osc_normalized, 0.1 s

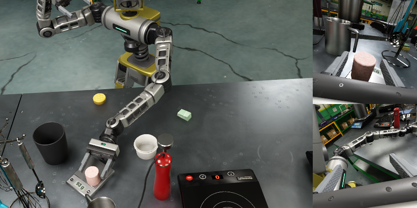R 284 -87 1352, -5 94 -34, 99 0 -14, 110. L 772 431 1079, 94 32 -11, 33 -95 0, 74. Camera 1143 988 2031, -58 -43 -70, -60 80 0

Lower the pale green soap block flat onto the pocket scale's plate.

[0.000, 0.000, 0.000, 0.000, 0.000, 0.000, -1.00, 0.000, 0.000, 0.000, 0.000, 0.000, 0.000, -0.35]
